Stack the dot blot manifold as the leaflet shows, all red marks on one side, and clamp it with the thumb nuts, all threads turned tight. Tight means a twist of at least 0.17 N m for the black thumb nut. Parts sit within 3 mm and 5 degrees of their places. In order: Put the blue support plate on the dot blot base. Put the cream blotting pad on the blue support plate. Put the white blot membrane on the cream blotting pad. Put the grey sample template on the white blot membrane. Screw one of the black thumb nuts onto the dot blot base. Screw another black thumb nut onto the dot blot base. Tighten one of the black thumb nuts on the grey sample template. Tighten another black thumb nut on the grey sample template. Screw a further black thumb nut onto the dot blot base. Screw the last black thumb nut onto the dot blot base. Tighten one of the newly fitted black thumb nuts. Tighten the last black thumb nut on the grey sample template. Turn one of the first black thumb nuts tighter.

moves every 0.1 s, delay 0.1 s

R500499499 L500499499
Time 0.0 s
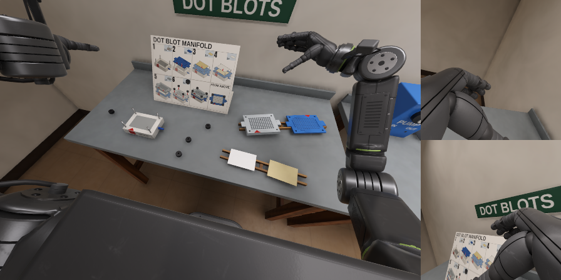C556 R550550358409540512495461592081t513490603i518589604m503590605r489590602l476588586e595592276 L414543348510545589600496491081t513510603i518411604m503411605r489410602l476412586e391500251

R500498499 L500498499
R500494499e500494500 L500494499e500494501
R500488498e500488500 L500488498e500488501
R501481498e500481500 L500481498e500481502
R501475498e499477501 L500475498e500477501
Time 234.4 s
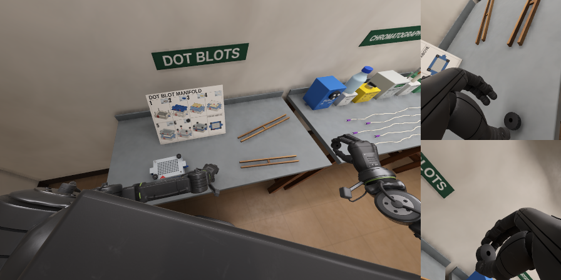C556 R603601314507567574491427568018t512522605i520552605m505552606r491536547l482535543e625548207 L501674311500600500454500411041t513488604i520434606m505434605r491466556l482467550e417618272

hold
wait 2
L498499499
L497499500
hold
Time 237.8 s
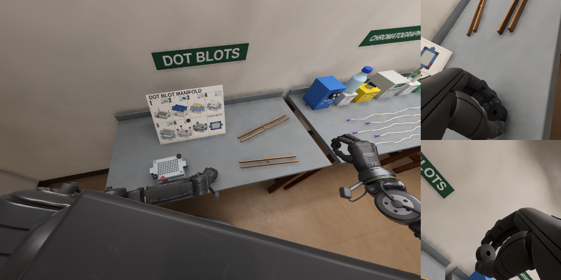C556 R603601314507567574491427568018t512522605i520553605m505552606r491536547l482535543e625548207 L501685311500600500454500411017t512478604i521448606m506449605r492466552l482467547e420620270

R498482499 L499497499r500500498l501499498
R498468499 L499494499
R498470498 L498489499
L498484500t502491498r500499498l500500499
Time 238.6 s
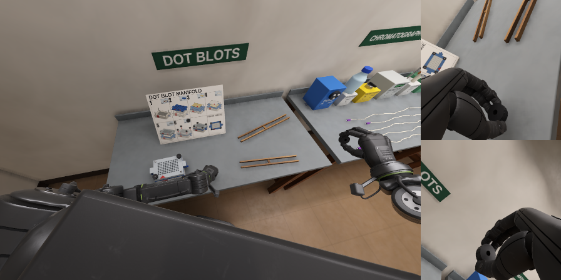C556 R603592314507567574491427568018t512522605i520553605m505552606r491536547l482535543e624545203 L501673311500600500454500411017t512478604i521448606m505449605r492466548l482466544e417618272

L499455499t502489497i498507497m499504498e495494509
L499462499t502488497m499505498e497496508
L499471500t502487497i499508497r499499499e499497507
L499479499i499508498e500498505
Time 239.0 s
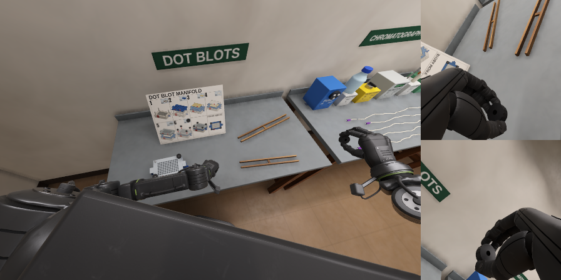C556 R603592314507567574491427568018t512522605i520553605m505552606r491536547l482535543e624545203 L501660311500600500454500411017t512478604i520448605m505450605r492465547l482465543e415616275

L499488499t502491498i499506498m500502499e500499503
L499494499e500499502
hold
hold
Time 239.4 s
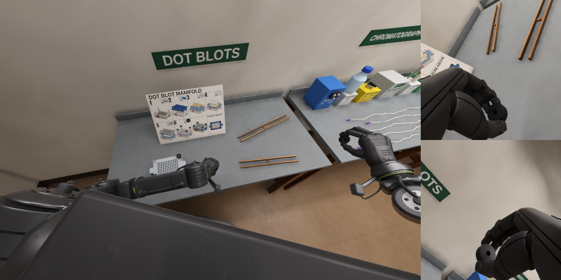C556 R603592314507567574491427568018t512522605i520553605m505552606r491536547l482535543e624545203 L501656311500600500454500411017t513478604i520447605m505450605r491464547l482465543e415616275

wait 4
R498498499
Lt500492498
hold
hold
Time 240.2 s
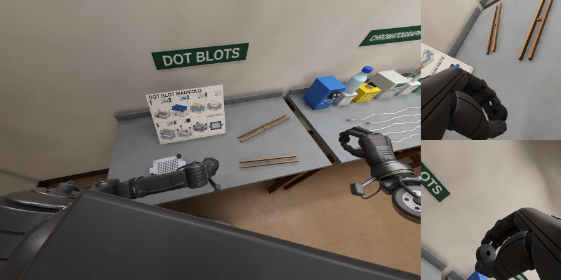C556 R603592314507567574491427568018t512522605i520553605m505552606r491536547l482535543e624545203 L501657311500600500454500411017t512478604i520447605m505450605r491464547l482465543e415616275

hold
B499502508
B499505522
B498509540
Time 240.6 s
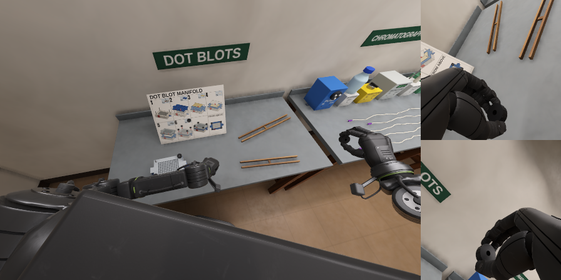C556 R603592314507567574491427568018t512522605i520553605m505552606r491536547l482535543e623545203 L501657311500600500454500411017t512478604i520448605m505449605r491464547l482465543e414616276

B497513554
B496515565
B496517571
B496517573
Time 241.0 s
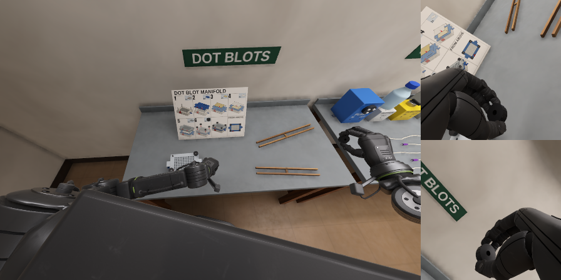C556 R603591314507567574491427568018t512522605i520553605m505552606r491536547l482535543e624545203 L501657311500600500454500411017t512478604i520448605m505449605r491464547l482465543e415615275

B496516571
B496514564
B497512553
B498509539
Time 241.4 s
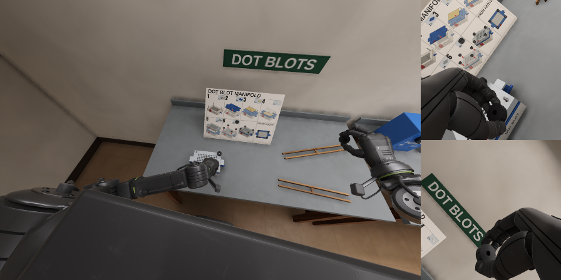C556 R603591314507567574491427568018t512522605i520553605m505552606r491536547l482535543e624545203 L501657311500600500454500411017t512478604i520448605m505449605r491464547l482465543e416616275

B499506523
hold
hold
Lt502491498
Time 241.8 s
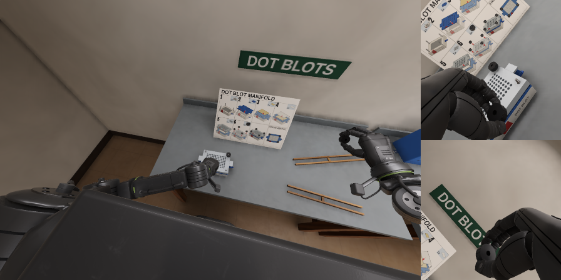C556 R603591314507567574491427568018t512522605i520553605m505552606r491536547l482535543e624545203 L501657311500600500454500411017t512478604i520448605m505449605r491464547l482465543e416616275

hold
hold
hold
R496500500498498497500 L497500502
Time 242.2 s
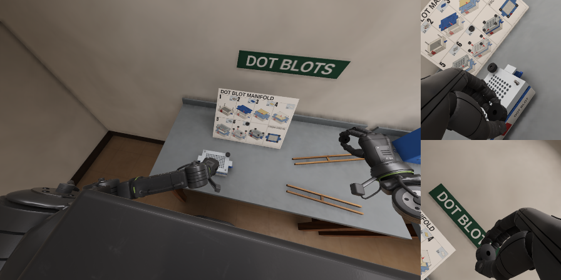C556 R603592314507567574491427568018t512522605i520553605m505552606r491536547l482535543e624545203 L501657311500600500454500411017t512478604i520448605m505450605r491464547l482465543e415616275

R495502500495495495500 L497500505
R491506500492491492500 L496501510
R485510500490488490500 L496501513
R479514501489486488500 L495501515
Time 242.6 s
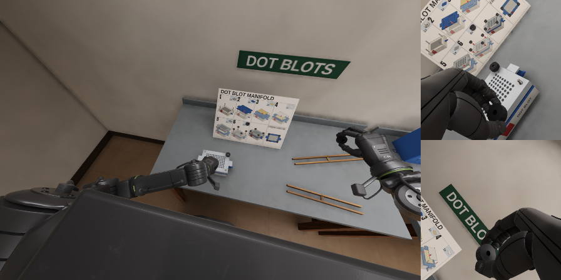C556 R600594314507572569479434572018t512522605i520553605m505552606r491536547l482535543e624545204 L500657314500600500453500411017t512478604i520448605m505450605r491464547l482465543e415615277

R473518502489485488500 L494501515
R468522502488485489500 L494501515
R465526503488485489500 L494501515
R461529503488484490500 L494501515
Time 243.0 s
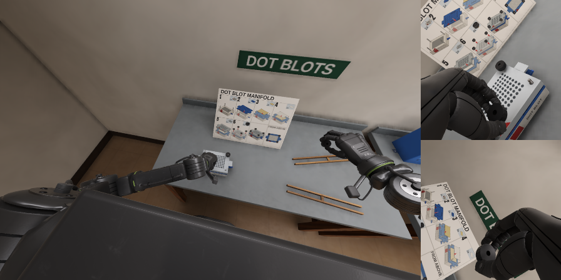C556 R591601315506580559458448574018t512522605i520553605m505552606r491536547l482535543e626546210 L499657320500600500453500411017t512478604i520448605m505450605r491464547l482465543e414614279

R459531503489484490500 L494502515
R457533503489483491500 L495501515
R455535502488483491500 L495501515
R453536502488482491500 L494501515
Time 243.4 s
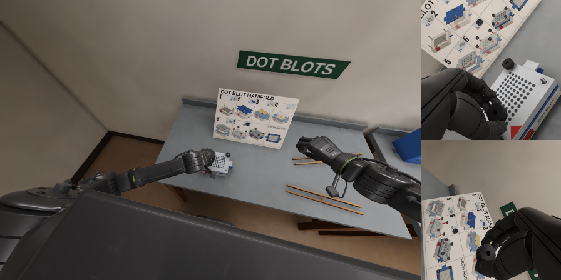C556 R577613316505587550439463570018t512522605i520553605m505552606r491536547l482535543e627557220 L497658325500600500454500411017t512478604i520448605m505450605r491464547l482465543e414612281

R450537502488482492500 L494501515
R449538502488481493500 L494502515
R449538503488481493500 L495501515
R449538503489481494500 L495502515i499507498m501502500
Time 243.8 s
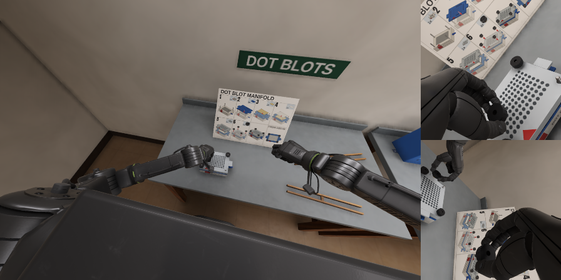C556 R560626317504593538423479560018t512522605i520553605m505552606r491536547l482535543e625573233 L495659330500600500454500411017t512478604i520448605m505450605r491464547l482465543e413611282

R450538503489481494500 L494501515
R451538503489481495500 L494502515
R452537503489481495500 L494501515
R453536503489481496500t502514496i499494498e472521549 L495502515
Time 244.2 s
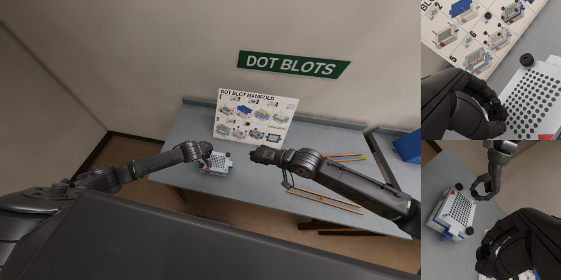C556 R543640318503597526410491543018t512522605i520553605m505552606r491536547l482535543e617584249 L494660336500600500454500411017t512478604i520448605m506449605r491464547l482465543e413610284

R455535503490481497500 L495502515
R458533503490481498500 L495502515
R461532503490481498500 L495502515
R464529503489481499500 L495502514
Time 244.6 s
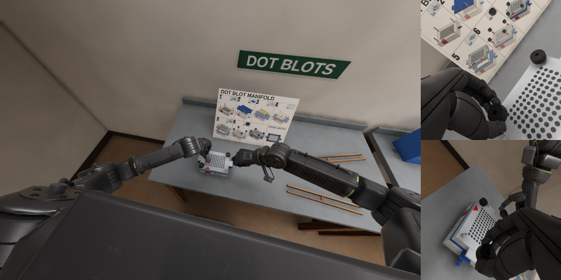C556 R529652318501599514402498522017t513523605i520553605m505552606r491536547l482535543e607590264 L492661341500600500453500411017t512478604i520448605m506449605r491464547l482465543e414609286

R468526503490481499500 L495503513
R475520502491483500500 L496504511e502496507
R482515501493486500500 L497505509
R489512500495491500500 L498505505
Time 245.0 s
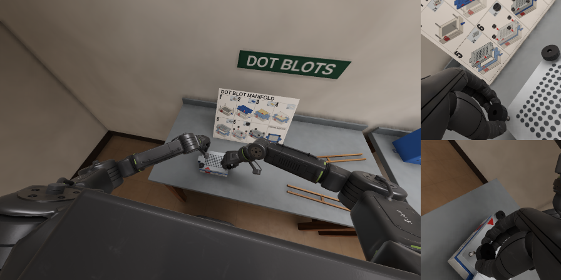C556 R519661319500600503400500501017t513523605i520553605m505552606r491536547l482535543e595594273 L491662345500600500454500411017t512478604i520448605m506449605r491464547l482465543e414608288

R494510499497494500500 L500505501
R497507499
Rt500513497i499492498
hold
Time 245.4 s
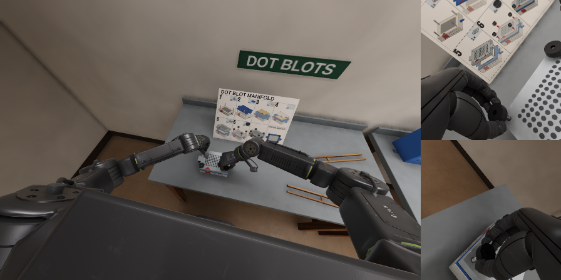C556 R517664319500600500400500495017t513523605i520553605m505552606r491536547l482535543e592595275 L491664346500600500454500411017t512478604i520448605m506449605r491464547l482465543e415608288

hold
Lt503491498
hold
hold
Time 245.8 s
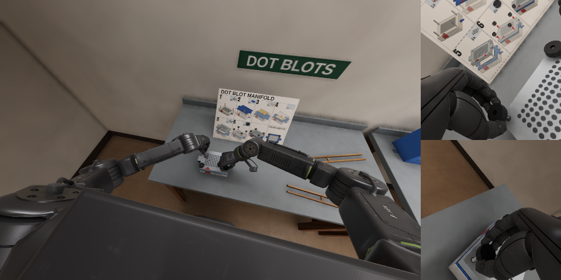C556 R517664319500600500400500496017t512523605i520553605m505552606r491536547l482535543e592595275 L491664346500600500454500411017t513478604i520448605m506449605r491464547l482465543e415608288

R501500499
L501499498
hold
hold
hold
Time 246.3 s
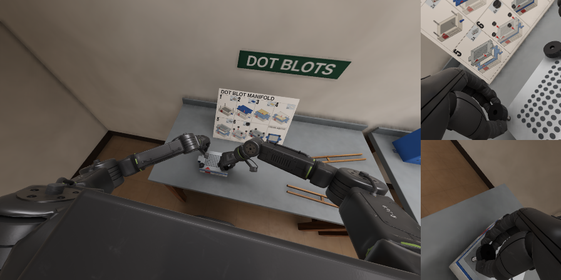C556 R518664319500600500400500496017t512523605i520552605m505552606r491536547l482535543e592595275 L491664346500600500454500411017t513478605i520448605m506450605r491464547l482465543e415608288

Rt502513496i498493498
R500501499 L500501501
R500503499 L499502502
R500504499 L499504502t501491498
R500505499 L499505500
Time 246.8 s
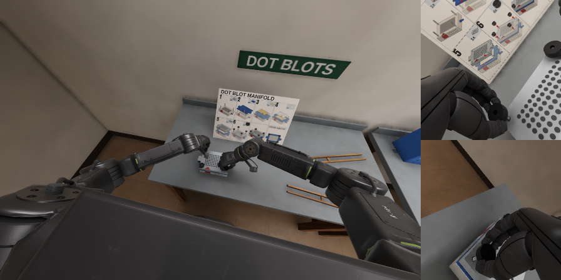C556 R518664319500600500400500496018t512523604i520553606m505552606r491536547l482535543e591596275 L491664346500600500453500411017t513478605i520448605m506450605r491464547l482465543e415608288

R499505499 L500506499
R499505499 L500505499
R500505499 L500505499
R500505499 L500505499
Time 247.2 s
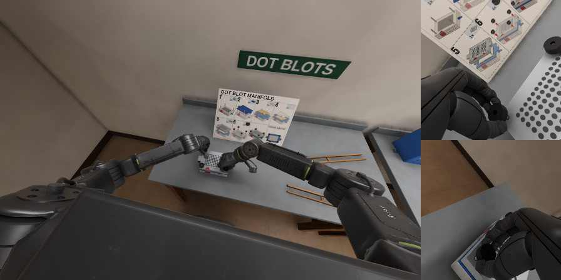C556 R518666319500600500400500496018t512523604i519553606m505552606r491536547l482535543e591597275 L491666347500600500454500411017t513478604i520448605m506449605r491464547l482465543e416609288

R500505499 L500506499
R500504499 L500505499
R500503499 L500503499
hold
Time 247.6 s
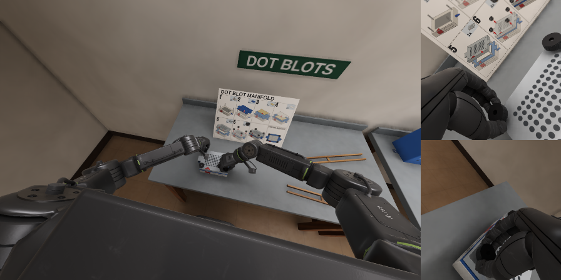C556 R518668319500600500400500496018t512523604i519553606m505552606r491536547l482535543e590597275 L491668347500600500454500411017t513478604i520448605m506449605r491464547l482465543e416610287

Lt500491498m499503498
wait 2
L500500498
R500499499500503500500 L500500498500502500500
R500499499500516500500 L500500498500515500500
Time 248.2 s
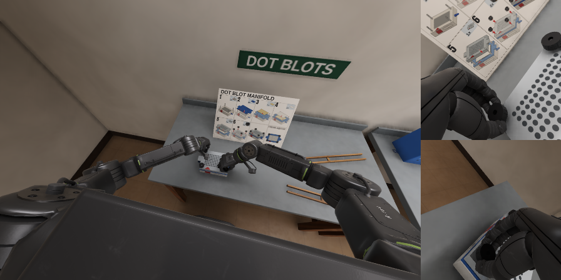C556 R518669319500600500400500496018t512522604i519553606m505552605r491536547l482535543e590598275 L491669347500600500454500411017t512478604i520447605m505450605r491464547l482465543e416610287

R501500499500532500500 L501500498500532500500
R500500499500547500500 L501500498500548500500t501490498i499508498
R500500498500556500500 L501500498500558500500t502489497i499509497m500504498
R499499498501560500500 L499500499500561500500
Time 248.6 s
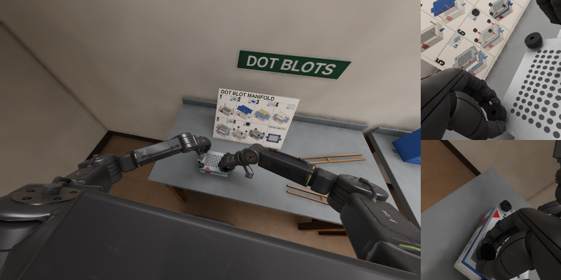C556 R518669319501600499406501533017t512523604i519553606m505552605r491536547l482535543e594600268 L491669346499600500424499436017t511477604i520447605m505449605r491464547l482465543e413600296

R500499499502562500500 L499499499500561500500i498509497m500505498
R500499500502563500500 L499499499500561499500t504489498m500505499
R501499500502563500500 L500499498500561499500
R501499499501557500500t505513497 L500499498500556498500
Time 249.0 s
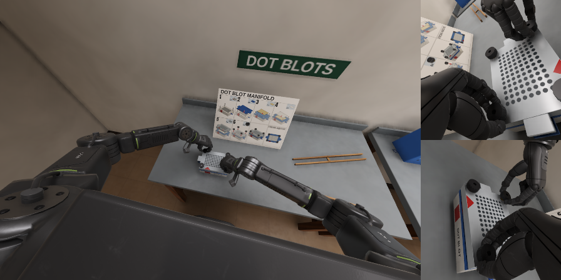C556 R517668319500600499451501587017t511523604i519552606m505553606r491536547l482535543e586615252 L491669346498600500400498502016t513477604i520447605m505449605r491464547l482465543e418594306

R500499499501549499500t504512497i499494498m500495498 L500499498500548498500t502491498i499509497
R500499498501533499500t502505499i500497499m500498499 L499499498499532499500t501496499i500504499m500502499
R500499498500516499500t499500500i500500499m500501500 L498498498499515500500t500500499i500499500m500499500
R499499498500489499500t499499500i500501500m500501500e512494507 L497499498500489501500t500501500
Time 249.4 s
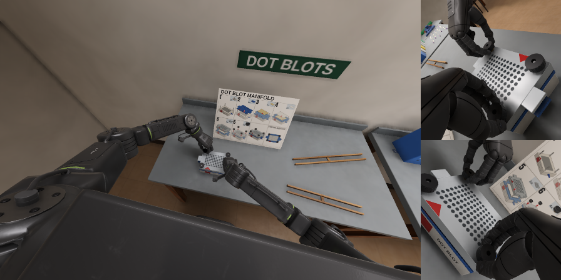C556 R518668319499600500501500600018t511522604i520553606m505553606r491536547l482535543e575622245 L491669346501600500414501551017t513478605i520446605m505449605r491464547l482465543e429595310

R499499499500463499500t499498500i499501500m500501500 L498499499500463501500t500501500i500498500m500498500
R499499499500444500500t500498500i500502500m500502500 L498500499501444501500t500502500i500498500m500498500e458497484
R500499498500436500500t500496500i500504500m500504500 L498499499500436500500t500504500i500497500m500497499
R501499498499435501500t501495500i500507500m500508499r500500501l501498502 L500499497500435499500t500505500i500494500m500493499r500500503l500500501e467507475
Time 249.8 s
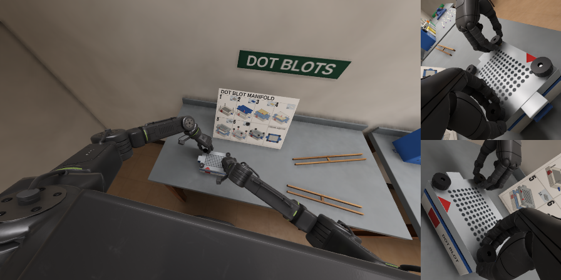C556 R517668319501600500460500592023t510520604i519555605m505556606r491536547l482535543e588613254 L491669346498600500401498513023t512479604i520443606m505444606r491464547l482465543e417594306

R502499499499436501500t502497500i500506500m500506499r500498505l500499502 L502498497500436498500t500503500i499494499m500493499r500501503l500502505e479524465
R503499501499436501500t502507500i500494500m500494500r501498508l501498507 L503498498501435497500t500494500i500501500m501500500r501502508l501502507
R503498502499435501500t501507500i500495500m500495500 L502497500502433498500t500494500i500501500m501499500
R502497502500443501500t501506500i500494500m500495500 L500496501503440498500t500494500i500499500m500499500
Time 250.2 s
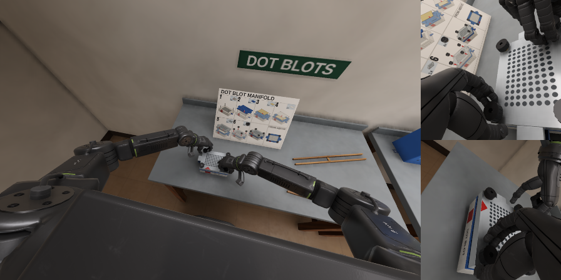C556 R518669318501600500408501539025t512520605i520557606m505558606r492534553l482533548e594598271 L491669345498600498419497442028t512480604i520439605m505439605r492466553l482467548e413604293

R499497501500461502500t500505500i500494500m500494500r500500501l500500501 L500497502503459499500t500495500m500498500l500500501
Rt500500499i500499500 L500497501
R499498499500495501500m500497500 Lt500501500i500500501
R500499499500507501500t500507498i500496498m500499498 L500499499501507499500t501497499i500503500m500502500l500500499
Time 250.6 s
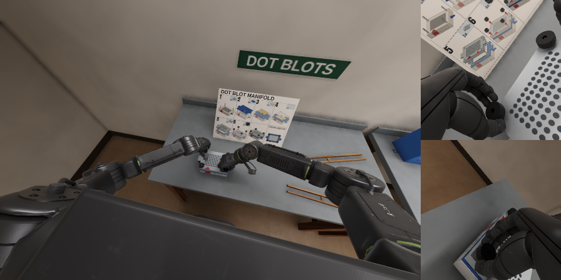C556 R518668319500600500400500497020t513521605i520554606m505553606r492534555l482533550e591595277 L491669346500600500452499412026t512476605i520438605m505437605r492466555l482467550e417611286

R501500499500522500500t500513497i499493498m500498498r500500498l500500498 L501499499500521499500t501492497i500505499m500504499r500500498l500500498
R501500499500537499500t500512498i500494499 L501499499500537500500t501488497i499506499m500506499l501500498
R500500498500550499500t501510498i499495499m500497499r500500497l501500498 L501499499500551500500m500504499r500500497l501500498
R498499498500557501500t503510498i499493498m500495498l501501498 L500499500500558500500t501490497i500503499m500503499l501500498
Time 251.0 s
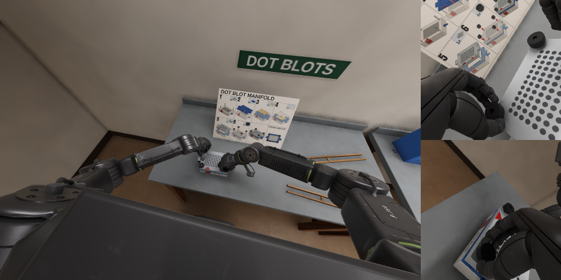C556 R518669319501600500403501524018t511523604i520554606m505554605r492534554l482533548e595596272 L491669346499600500430499428019t513474604i519443605m505442604r492466554l482467548e413604293

R498499499501561501500t504511497r500500498 L499498502500561499500t501490497i500503499m500503499r500500498
R500499500501563501500t505513497r500500498l500500498 L500497503500560499500t500490497r500500498l500500498
R500499500502563500500r500500498l500500498 L501497502500561498500r500500498l500500498
R501499499502562500500t506514496r500500498 L502497501500560498500t497491498r499500498
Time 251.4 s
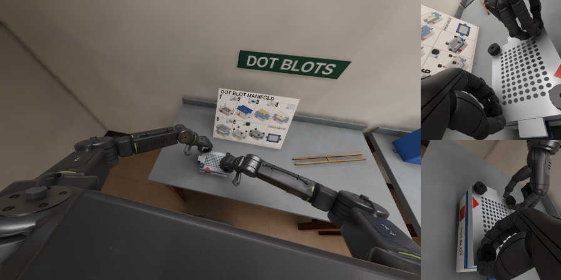C556 R517668319500600499442501581018t511523604i520552605m506553605r492534551l483533546e590611257 L490669346498600500400498491017t515473604i520443604m505442604r492466551l483467546e416595304

R500499499501554500500m499495498r500500498l500500498 L502497500499554498500r499500498l500500498
R500499499501543500500t503509498i499495499m499497499l500500499 L502497500499542498500t498494499i500502500r500500499
R500499499501525500500t500503500i500498500m500499500r500500501l500500501 L502497499500525499500t500498499i500501500m500501500r501500500l500500501
R500498499500506499500t499500500i500501500m501501500l500500501 L502497499500506500500t501500499i500499500m500499500r501500501
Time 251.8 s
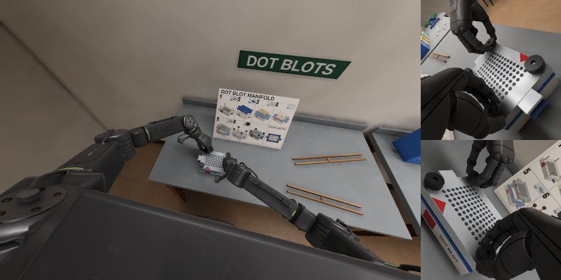C556 R518668319499600500498500600018t512522604i520553606m505553605r492534549l482533544e578620248 L491669346500600500412500548018t514473604i520443605m505442604r492467549l482467544e428595309

R500499499500478499500t500499500i500502500m501502500 L502497498500479500500t501501499i500498500m500498500r500500501
R500499499500455499500t500499500i500502500m500503500e538475521 L501498499500455500500t500501500i500497500m500497500
R500500498500441500500t500498500i500503500m500503500 L500499499500440500500t500501500i500497500m500497500
R500500498499435500500t500495500i500508500m500507500r500500501l500500501 L500499498500435500500t500501500m500499500
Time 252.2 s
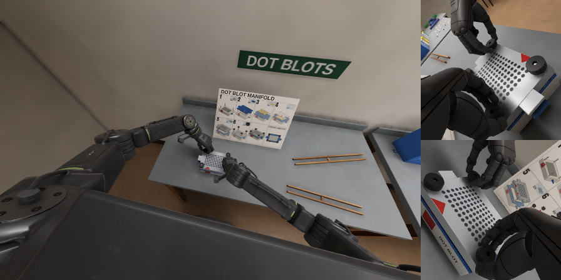C556 R517668319501600500471500596023t511520605i520555606m506555605r492534551l482533545e587614253 L491669346499600500403499523023t515476604i520441605m505440604r492467550l482467546e419595305

R501500498499434501500t501495500r500500502l500499502 L502499497500435499500t499504500i500499500m500501500r500500501l500500501e473515470
R502499499499434501500t502506500i499496500m500497500r499500505l500500505 L503498497501435498500t497500501i500501501m500501501r499500505l500500504
R504498500499435501500m499495500l500500504 L502498499501434498500t497497501i500503501m500503501
R504498502499436501500 L500498501502434499500t498496500i500504500m500504500
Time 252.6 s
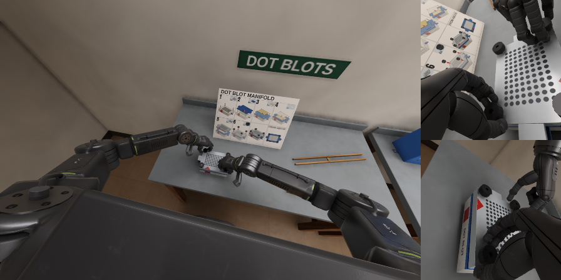C556 R517669318501600500412501548026t512519605i520558606m506558605r492534554l482533549e595597270 L491669345499600499414498450025t514478605i520440605m505440605r492467553l482467548e413602294

R502497502500451502500t500507499i500493499m500495500r500500501 L498498501502449499500t500495500i500506500m500505500
R499497501500470502500t500502499i500497499m500499500 L498499501502469500500t500499500i500506500m500501500
R499497500500489502500t499506498i500495498m500499499r500500499 L499499500502488500500t501497499i500501500
R500498499499499501500t499511497i499493498m500497498r500500498l500500498 L500500499501499500500t501492498i499502499m500502499
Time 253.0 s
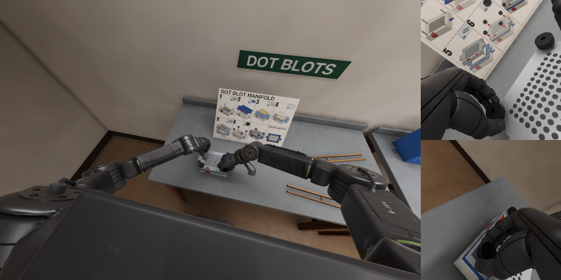C556 R518669319500600500400500497020t514523605i520555606m505555606r491534556l482533550e591593278 L491668346500600499452500412020t512476605i520444606m505443605r491467555l482467550e417611285

R500499499499513500500t499514496i499492498m500495498r500500497l501500498 L500500499501513500500t502491497r500500498l501500498
R500499499500527499500 L500500499500528500500t502493498
R499499499500544499500r500500498l501501498e514511477 L501499499500545501500t502493498r500500497
R499499499500555500500t501513496r500500498l501500498 L501500499499556501500t501492498i500504499l500500498
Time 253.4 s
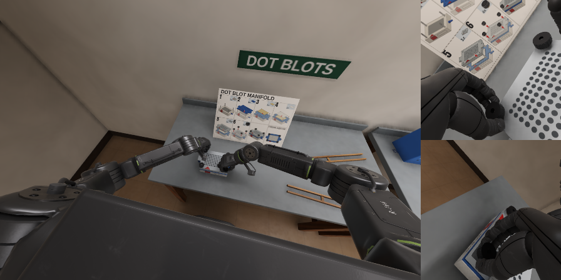C556 R518669319501600500401501516017t512524605i521553606m505555605r492534553l482533548e594594275 L491669346500600500437500423019t512475604i519443605m505444605r491467553l482467548e414606290

R499499499501563501500r500500498 L500499499500562500500t501491498m500503499r500500498e501464541
R500498500502565501500t503513496r500500498l500500498 L499499500500563499500r500500498l500500498
R501498500502566500500 L500498500500563499500t501490497i499504499r500500498l501499498
R501498501502564500500t504514496i499495498r500500498l500500498 L501498500500562498500t501489497i499506498m500504499r500500498
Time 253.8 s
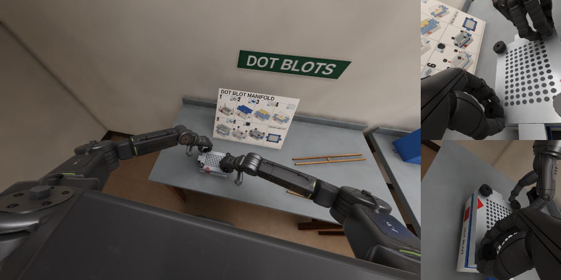C556 R517669319500600499435501576017t511524604i521552606m505555605r492534551l482533546e591609258 L490669346498600500401498483018t513474604i520443605m505443605r491467551l482467546e415596302

R501498500501558500500 L501498499499557498500t500489497i499507498r500499498l500499498
R501498500501549500500 L501498498499548499500r500499498
R500498499501533499500r500501498l500501499 L501498498499533500500
R500498499500518499500 Lr500499499l500499499
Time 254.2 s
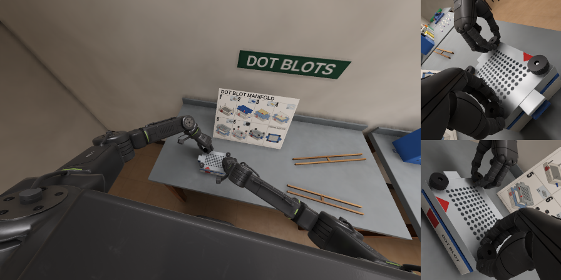C556 R518669319499600500495500600017t512524604i521552605m505555605r492533549l482533544e579620248 L491669346500600501411500545018t513474604i520443605m505444605r492466549l482466544e428596308

L501498497
L501498497500502500500
Rt504513497r500501499l500501499
Rt504510498i498496499m500497499 Li499506499r500499499
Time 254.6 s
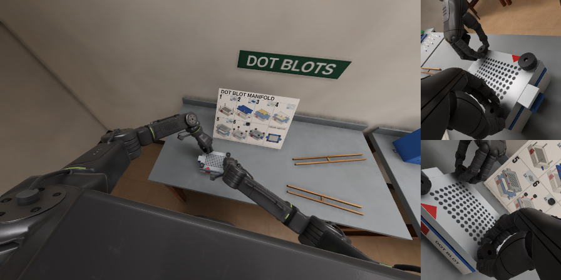C556 R518669319500600500505500600017t512524604i521552605m505555605r492534548l482534544e577620248 L491669346500600500416500554018t513474605i520444605m505444605r492465548l482465543e429596309

Rt504509498i499496499r500501500 Lt500489497i499505499
R500498498501499500500t501504499i500498499m500499499 L501498498500499500500t500495499i500502500m500502500
R500498499501497500500t499500500i501500500m500500499r500499501l500499501 L502498498500497500500t500501500i500499500m500499500r500501501
R501498499500482500500t499499500i500501500m500501500r500499500 L502498498500482500500
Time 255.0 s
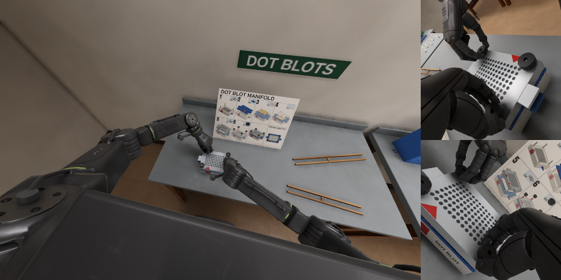C556 R518668319500600500504500600018t513523605i521553605m505555605r492535547l482535543e577620248 L491669346500600500416500554019t513475605i520444606m505444605r492465547l482465543e429596308

R501498499500462499500t499498500i500502500m500502500 L502498498500462500500t500501500i500498500m500498500
R501499499500444500500t500498499i500503499m500502500e546467528 L500499499500444501500t500501500i500497500m500497500e459500482
R501500498499435500500t500496499i500504500m500504500 L500499498500435500500t501502500i500495500m500495500
R501500498499431501500t500494499i500507500m500505500r500500503l501499503 L501499497500432499500t501506499r500500502l501502502e468513470
